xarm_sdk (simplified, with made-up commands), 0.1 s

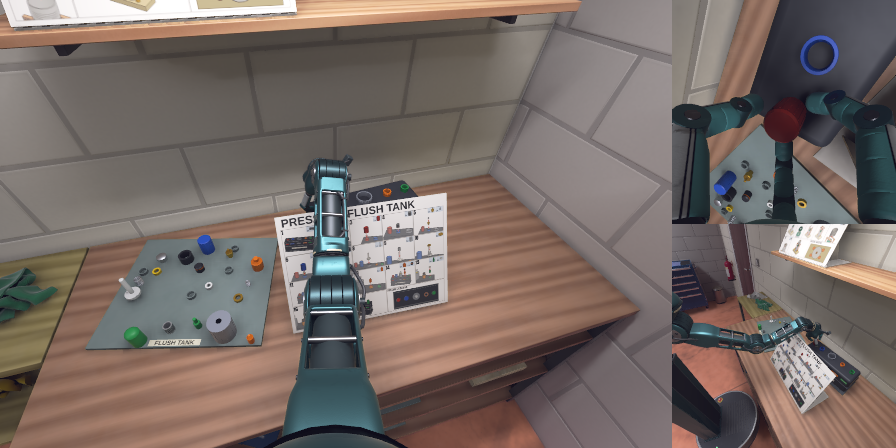R 767 44 169, 33 7 -94, -92 -21 -34, 45, tips 0 -30 152, 28 16 153, -26 15 152. Base. Camera 112 0 726, 71 0 -70, 0 -100 0
arm.set_servo_cartesian([767.3, 43.5, 168.7, -160.0, -0.1, -77.2])
arm.set_gripper_position(257)
arm.move_thumb(0.0, -29.9, 152.0)
arm.move_index(27.5, 15.9, 153.1)
arm.move_middle(-26.2, 15.1, 152.2)
base.move(0.0, 0.0, 0.0)

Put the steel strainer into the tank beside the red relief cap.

arm.set_servo_cartesian([766.9, 43.9, 169.2, -160.1, -0.1, -77.4])
arm.set_gripper_position(283)
arm.move_thumb(0.0, -33.5, 152.1)
arm.move_index(28.4, 16.5, 153.0)
arm.move_middle(-28.5, 16.1, 152.0)
